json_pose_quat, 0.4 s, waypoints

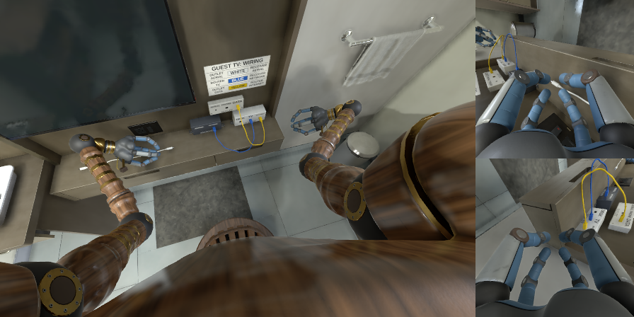R 629 -504 39, 33 72 -61, 80 14 59, 32, tips 0 -25 179, 25 0 179, 0 26 179, -25 0 179. L 629 281 68, 4 -73 -68, -74 44 -51, 32, tips 0 26 179, 25 0 178, 0 -26 179, -26 0 179. Base. Camera 97 -17 870, 44 -12 -89, -26 -97 0
{"right": {"position": [0.629, -0.504, 0.039], "rotation": [0.067, -0.491, -0.752, -0.434], "gripper": 0.032, "thumb": [0.000, -0.025, 0.179], "index": [0.025, 0.000, 0.179], "middle": [0.000, 0.026, 0.179], "ring": [-0.025, 0.000, 0.179]}, "left": {"position": [0.629, 0.281, 0.068], "rotation": [0.145, 0.375, -0.836, 0.372], "gripper": 0.032, "thumb": [0.000, 0.026, 0.179], "index": [0.025, 0.000, 0.178], "middle": [0.000, -0.026, 0.179], "ring": [-0.026, 0.000, 0.179]}, "base": [0.000, 0.000, 0.000]}

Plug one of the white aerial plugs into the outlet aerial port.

{"right": {"thumb": [0.000, -0.026, 0.179], "index": [0.026, 0.000, 0.179], "middle": [0.000, 0.026, 0.178], "ring": [-0.026, 0.000, 0.179]}, "left": {"position": [0.676, 0.234, 0.040], "rotation": [0.132, 0.394, -0.829, 0.376], "gripper": 0.033, "index": [0.026, 0.000, 0.179], "middle": [0.000, -0.026, 0.178], "ring": [-0.025, 0.000, 0.178]}}
